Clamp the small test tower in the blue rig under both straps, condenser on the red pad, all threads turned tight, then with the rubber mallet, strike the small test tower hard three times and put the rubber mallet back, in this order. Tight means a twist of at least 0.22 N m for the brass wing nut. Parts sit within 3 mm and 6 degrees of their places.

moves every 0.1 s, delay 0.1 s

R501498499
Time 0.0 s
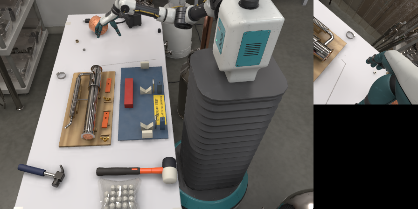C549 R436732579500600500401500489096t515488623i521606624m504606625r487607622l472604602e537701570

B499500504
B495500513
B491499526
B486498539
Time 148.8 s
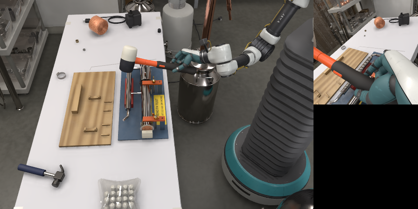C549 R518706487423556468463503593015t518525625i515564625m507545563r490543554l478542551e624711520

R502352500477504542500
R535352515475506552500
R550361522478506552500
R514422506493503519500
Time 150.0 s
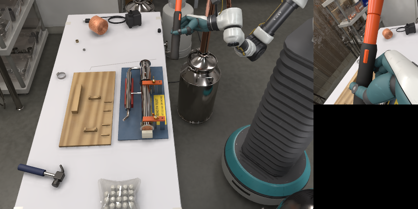C549 R520667488418545464463507593008t534531623i518561624m507545563r490543556l478542551e612703512

R499514499504503509500t488526491
R502527499507505515500
R513533501516505501500
R524522504524506480500t490526491
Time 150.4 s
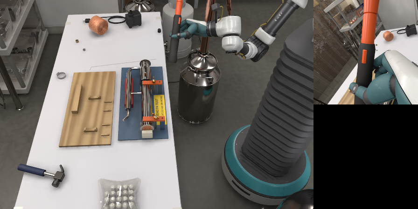C549 R519673488414539468466501594008t533530623i519561624m507545563r490543556l478542551e618707514

R527513504530507460500
R523521501532505448500
R516570500530495444500t491527490
R512629502523485445500
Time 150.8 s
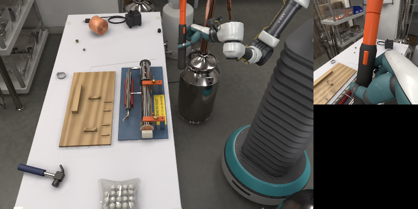C549 R528683490437577493469483594009t533530623i519561624m507545563r490543556l478542551e616703503

R515672512506487455500t494527490
R519670519489497469500t497527489
R519620516486504483500t500522491i500476489
R511550507t495528489i500479490
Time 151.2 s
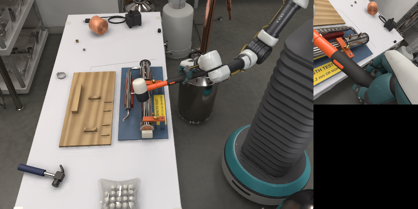C549 R535742493494600499449498586008t525529624i520557624m507546560r490543555l478542551e620708513

Rt494527490i500484493
hold
hold
R501498501499501500500t498515496i500489496m500499501
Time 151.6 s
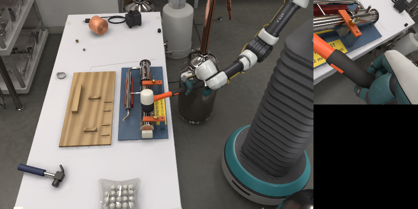C549 R538756495498600492451506587005t522531623i518555623m507547561r490543556l478542551e622709516

Rt500501500i500499500m500500501
Rt500498500i499501500m500500501
Rm500500501
Rm500500499
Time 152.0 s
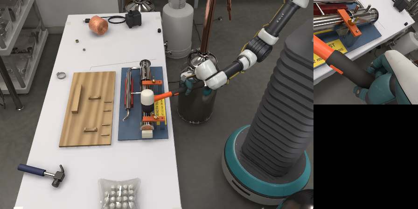C549 R537756495498600491452507587009t522528624i518557624m507547562r490543556l478542551e621709517

Ri500499499m500500499
Rt500502500i500501500m500499501r500500501l500500501
hold
R501496498502500500500
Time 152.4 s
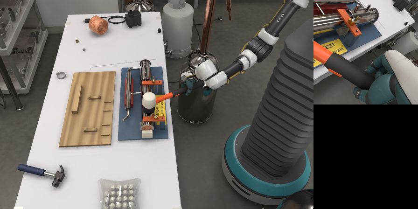C549 R538756495498600491452507587010t521527624i517559624m507546562r490543556l477542552e622709517

R501491494506499499500t500502499i500499499m500500501
R500489492508499499500
hold
R501496497i500498499
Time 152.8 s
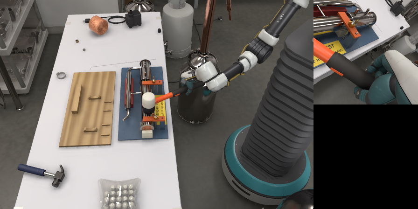C549 R538753494499600498451501587010t521528624i517560623m507546563r490543556l477542552e621708513

Rt494501500i498504501m500498511r500497509l502497507
Rt495505499i499500500m500498509r500498507l502497506
Rt496507499i500496500m500499503r500499502l501499501
Rt500506499i501493498m500500497
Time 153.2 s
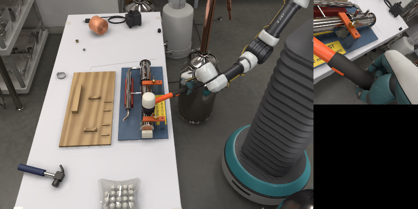C549 R538753493500600499451501587010t517529624i516564625m507543570r490541563l479539558e621708512

R501498501i501494499
Rt501503499i500497499m500500497r500501497l500501498
Rt501502500i500499500m500501499r500501498
Rt500501500i500499500m500500501r500501500
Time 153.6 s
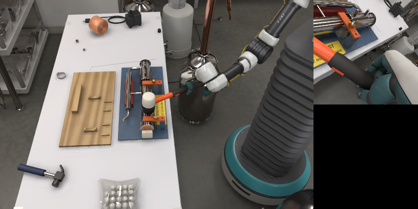C549 R538753494500600499451501587010t517529624i516563625m507544566r490541559l478540554e621708512

Ri500499500m500500503r500500502l501499501
Rt499500500i499500500m500500503r500499503l501499502
Rt500502500i500498499m499500503r500499503l501499503
Rt502509498i502488496
Rt504520494i504478492m500500499r500500499l500500499
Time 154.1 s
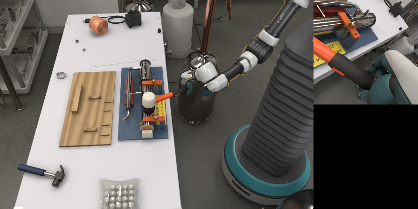C549 R538753494499600499451501587011t516528624i515565625m507544569r490541562l479540556e621708512

Rt504527490i505472488m500500497r500500497
Rm500500497l500500498
Rt503527490m500500497r500500497l500501498
R500496500t503526490m500500497l501501498
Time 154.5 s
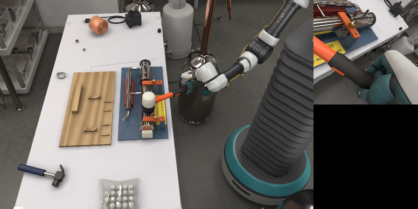C549 R538753494500600499451501587007t518531624i517560624m506544566r490541560l479540555e621708512

R501489500500500502500m500501498r500501497l500501498
R501480500498500505500m500501498l500501498
R502469501496501509500
R502462502495503513500t503525490r499501499l500501499
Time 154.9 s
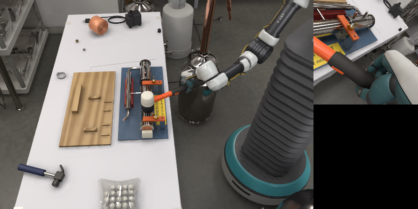C549 R537750493497600497451501587007t519531623i517560624m506545563r490542557l478541552e621708513

R503451503493504519500
R502441503490506525500t504528489i504476489r499501500
R501434503487506530500
R501437502487506531500
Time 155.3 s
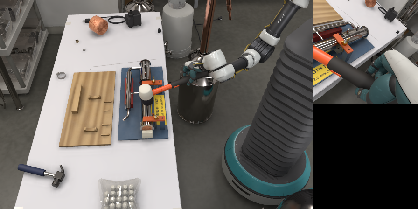C549 R537734494477597490455499589010t518528624i516561624m506545562r490543553l478542551e625711517

R502454502491504523500
R502476500
R501492500
R501499500
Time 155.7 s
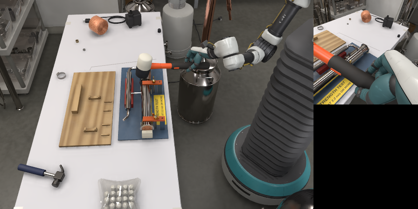C549 R536716495452586482461498592009t519529624i516561624m506545562r490543554l478542551e629712520

R500497500499500505500
hold
hold
R503496500499500505500
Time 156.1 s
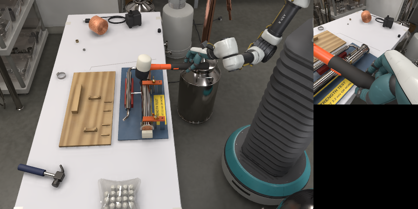C549 R536717494452586482461498592010t519529624i516561624m506545562r490543553l478542551e629712520

hold
R502496500499500505500
hold
R495494498497500508500
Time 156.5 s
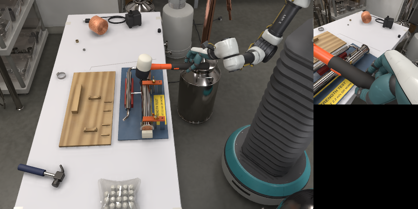C549 R536717494451585482461497592010t519529624i516561624m506545562r490543553l478542551e629712520

R481490492493500513500
R471486488489501521500
R469484487485501530500
R472467487484501534500
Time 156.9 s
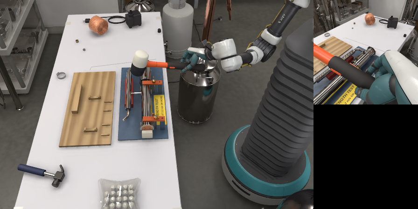C549 R527714491438574475462499593010t519529624i516561624m506545562r490543553l478542551e627712521

R473431487483501531500
R477391489482501532500
R488368494479503539500
R507357502477504547500
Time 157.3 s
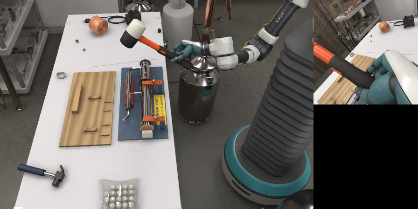C549 R515684486415538464463505593009t520529624i515561624m507545561r490543553l478542551e619708518

R531346513476505552500
R525377511485503535500
R482448493503500497500t499526490i505476489
R460531482518497464500t495524491i505475489
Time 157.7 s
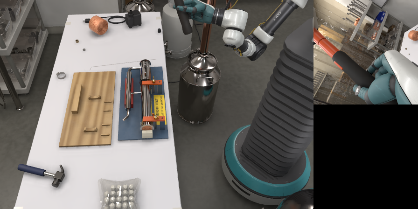C549 R522634489408483466464510593006t525532623i516560624m507545561r489543555l478542551e612703513

R489597493526496451500t493519493i504478491
R524607508524495460500t481518494
R528566511516496475500t484521493
R515518506t491523491
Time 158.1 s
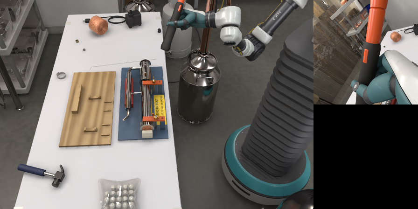C549 R516662487414536464463506593003t532535622i517559624m506545561r489543556l478542551e611703511

R505498501
Rt492523491i502479491
R501499499505501497500
R501498500505500497500
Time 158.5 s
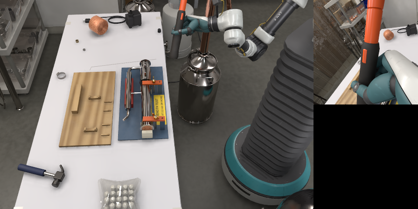C549 R520667488418544464462505592003t533534622i519559624m506545562r489543556l478542551e613704513

R502502502504501503500t493523491i497479490
R503513504501503514500t497525490i495479490
R507523506503504511500t498523490i497477489
R511523507512504491500t499523490i503482492
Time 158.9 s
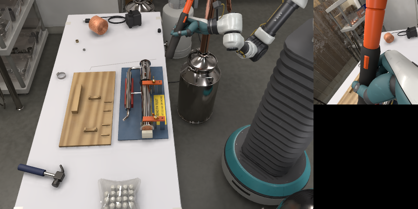C549 R520671489413536468465499594001t531535622i516557623m506546560r489543556l478542551e619708517

R515515508521506470500t495521492i503485494
R518512506527507453500t485518495i502487495
R518539505529503445500
R516595508528493443500
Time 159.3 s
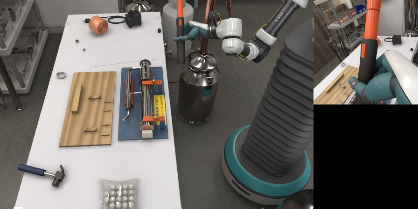C549 R524679493427567483470491595000t539538620i516556622m506545562r489543556l478542551e615704510

R517648515521487449500t493519493i503484494
R522673524505490467500t496521491
R525654525494497483500
R520591517493501495500t500526489i502486494
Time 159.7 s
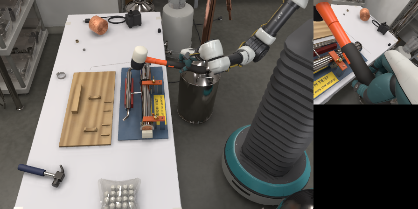C549 R532730498485599500453493588004t530532623i516557623m507546560r489543556l478542551e618707516

R510529505t487524492i505477489
Rt486519494i505475488
hold
Rt490521492
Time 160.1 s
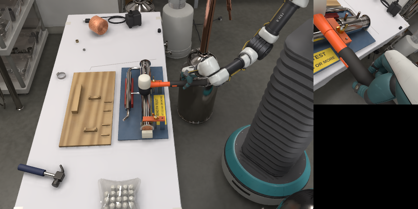C549 R537754502489599494453500588003t528534623i516559623m506545561r489543556l478542551e624711523

R500499499498500500500t494518493i504480491
Rt496508498i501491497m500500501
Rt500499500i499501500
Rt500498500i499502500
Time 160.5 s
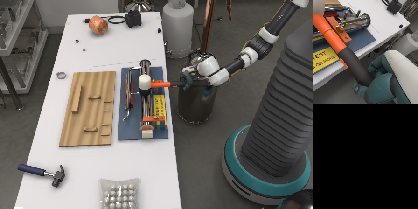C549 R537754502490599493454502589004t528533623i518559624m506545561r489543556l478542551e624711523

R501498499i500502500
hold
hold
R501498500501505498500i500499500
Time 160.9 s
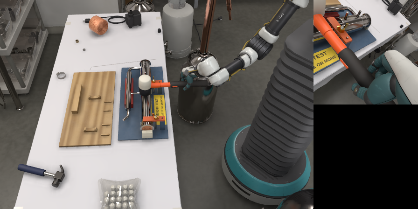C549 R537754502489599493454502589008t528531623i516562624m506545562r489543556l478542551e624711523

R500497500502511495500
R499496499503516493500t499501500
R500495499504517492500
R500495499504517492500i500498500
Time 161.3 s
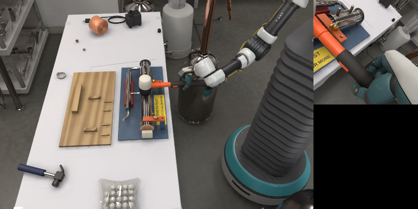C549 R537754502495600496467502595008t528531623i516562624m506545562r489543556l478542551e620709519

R500495499503516492500i500498499
R501496500502512494500
Ri500498499
Rt501501499m500500499
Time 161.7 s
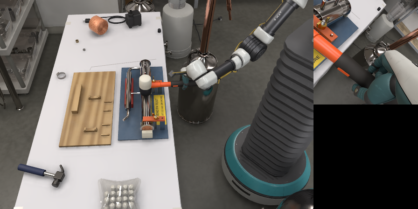C549 R537753502504600500486501599008t527530623i516561624m506545562r489543556l478542551e612703512

Rt501502499
hold
Rt489502501i500501501m500498512r501497510l501497508
Rt490511498i502492498m500498510r501498508l501498507
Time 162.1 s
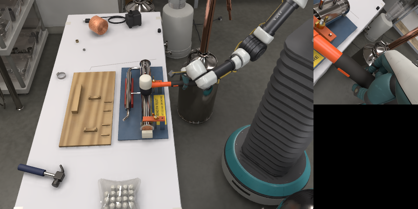C549 R537753502505600500486501599008t527530623i516561624m507545561r490543556l478542551e612703511

Rt493521493i503481493m500500506r500499504l501499503
Rt501524490i505474488m500501499r500500497l501501498
Rt502525490i505472488m500501498r500500497
Ri505474489m500501498r500500497l500501498
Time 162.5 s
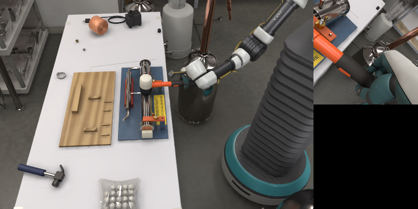C549 R537753502505600500486501599005t520533623i515561624m507544566r490541561l479540555e612703511

R501495500501500501500t502525490i505476490m500501498r500501497l500500498
R501488500500500503500l500500498
R502480500500500506500
R502474500499499508500t502525490m500500499r499501498l500501498
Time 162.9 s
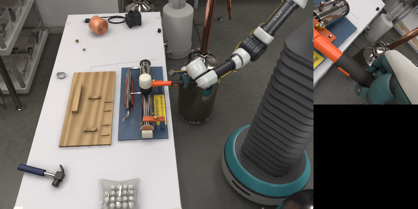C549 R537750502502600499486501599005t521533623i516561624m507545563r490541558l479540553e612703512

R503470497498497511500
R502462493497493517500
R502455490496490523500t503527489r500501499l500501499
R500450489495489527500t503528488i505477490
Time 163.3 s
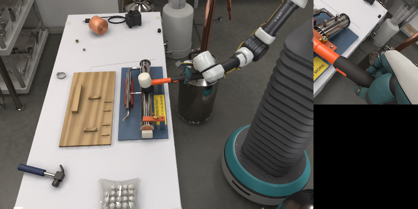C549 R537739500488599496480502598008t522530624i515561624m507546561r490543554l478541551e616706515

R500446489494489528500
R500449489494488528500
R500458490495490525500
R500474494497494517500
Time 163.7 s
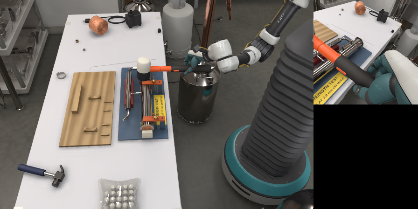C549 R535719495456588483463499593008t524531624i516561624m507546560r490543554l478542551e626711519

hold
R501496500
hold
R501496500499500504500
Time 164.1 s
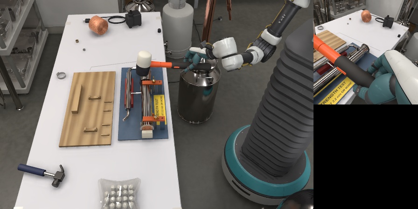C549 R535717494452586482461498592008t524531624i516561624m507546560r490543554l478542551e628712520

R488492495497500509500t502529488i504477490
R471488489493500516500
R463485486489500525500
R466483486485501533500t499529488i500476489
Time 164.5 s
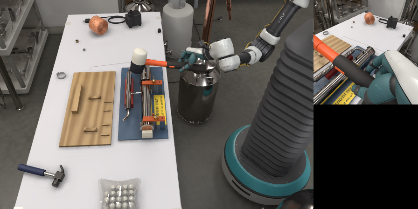C549 R527715491444580478462499592009t528529624i521560625m507546560r490543555l478542551e625711519

R472455487484501533500
R474415488484501531500
R481378491482502535500t500530488i503480491
R493362497480503543500
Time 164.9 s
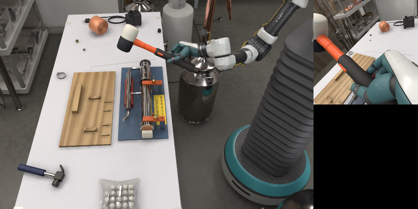C549 R512686486416542465463504593005t535534622i515561625m507546559r490543555l478542551e618707518

R517353507478504550500t490523491i505477490
R535347514479504551500t484518494
R512400504493502523500t479517495i504476489
R467476485511499484500t478518495i501475488
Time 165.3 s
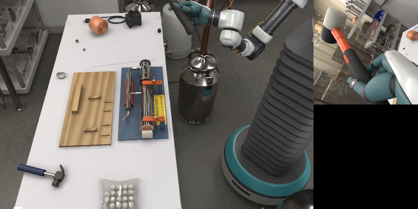C549 R519635489407485466464509593003t542536620i521561625m507546561r490543555l478542551e611703514

R464560483523496458500t481522493i499474487
R504608501526496452500t495521492i504479491
R530601513520497464500
R525551511512498480500t487519493i502476489
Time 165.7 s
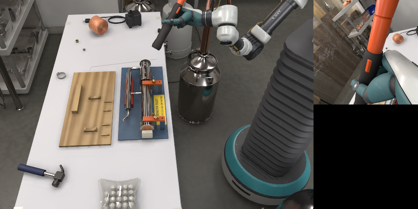C549 R513660486414537465464504593001t533536622i517559624m507546561r490543555l478542551e606698509

R511511504i504479490
hold
R502498498503500498500
R502498499503500498500t486521493
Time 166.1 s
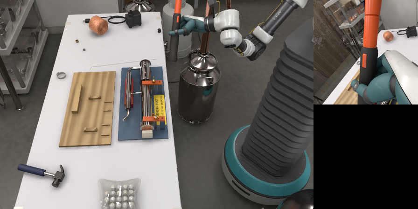C549 R517668488418546466463503593000t533536622i516557623m507546560r490543555l478542551e611703512

hold
R502498501504500499500
hold
R503497500t485521492
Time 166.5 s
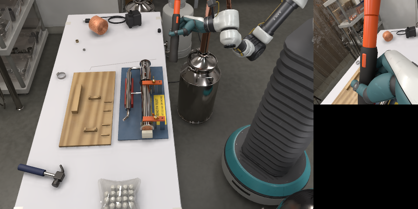C549 R517668488419548466463503593000t533536622i516557623m507546560r490543555l478542551e611702512

R502501500502501503500
R499517499501504514500
R501531499504506517500
R513528503512507499500
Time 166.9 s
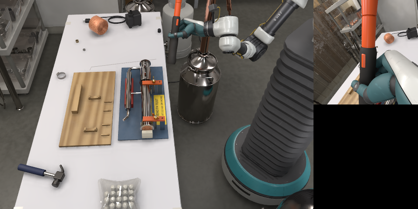C549 R516672487413539469466499594001t532536622i516557623m507546561r490543555l478542551e614704513

R524514509520509476500
R529507510525512457500t484521492i504479491
R525527508527508448500
R514581506527495445500
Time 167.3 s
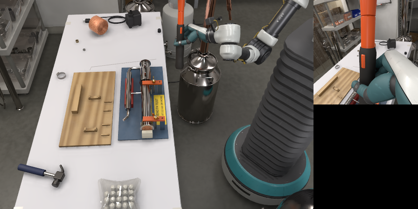C549 R524682491428569492475485596002t531535622i516557623m507546561r490543555l478542551e617705508

R507638509521484447500
R514673518504484457500
R522664523490493469500t497526490i504482491
R522606517489500483500t504527489
